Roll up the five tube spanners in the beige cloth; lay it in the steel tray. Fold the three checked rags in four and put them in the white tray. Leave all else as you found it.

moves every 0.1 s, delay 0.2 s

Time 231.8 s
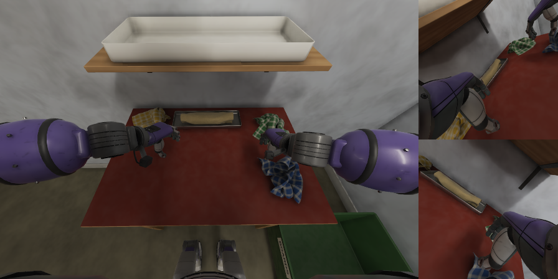C554 R553613320500600505501495600050t515514624i521579625m504579626r487580621e618544258 L464605319505599509452511413060t515491624i521416625m504416625r488415621e382543263 E500554

hold
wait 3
L500499500
hold
hold
hold
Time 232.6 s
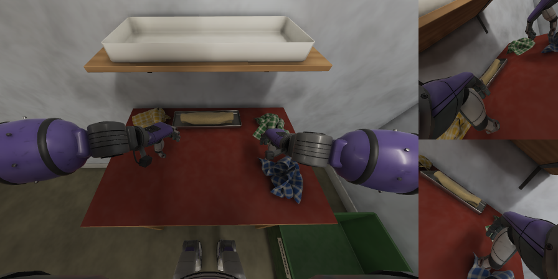C554 R553613320500600505501495600050t515514624i521579625m504579626r487580621e618544258 L464605319505599509452510413060t515491624i521416625m504416625r488415621e382543263 E500554

R501504500501503499500t500506500i500495500m500495500r500495500
R501508500502506499500t500510500i500490500r500489500
R501512499504511499500t500505500i500495500m500495500r500493500
R501515499505514499500t500504500i500495500m500495500r500495500
R501516499506515499500t500499500i501500500m500498500r500498500
R500516500506515499500t500506499i500496499m500498499
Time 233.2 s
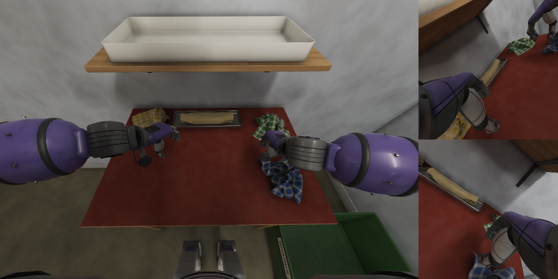C554 R554616320501600508509492599037t515521624i521572625m504574626r487572621e616547260 L464605319505599509452510413060t515491624i521416625m504416625r488415621e382543263 E500554

R500517500506515499500t500501500i500498500m500498500
R501519500505513499500t500504500i500498500m500498500
R502523502503509499500t501513497i500493499m500495499
R502526504502505499500t500503500i500499500m500499500e490512505
R502524504t500497500i500501500
